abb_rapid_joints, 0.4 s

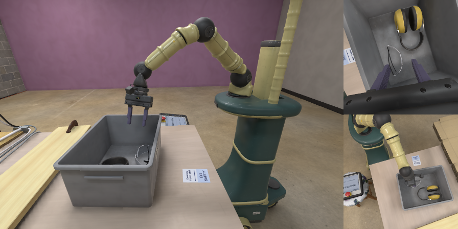R joints -33 48 -17 81 -142 -43 -85, 628 294 195, 16 30 -94, 98 -16 12, 55. Torso joints 677. Camera 497 951 503, -3 -92 -39, -100 4 -1
MoveAbsJ [-32.6,47.7,-16.5,81.1,-141.8,-42.5,-85.4], vmax, fine, tool0;
g_MoveTo 54.6;
Set_torso [677.1];

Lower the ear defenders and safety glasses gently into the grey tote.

MoveAbsJ [-34.4,41.6,-19.2,82.3,-144.2,-47.5,-82.8], vmax, fine, tool0;
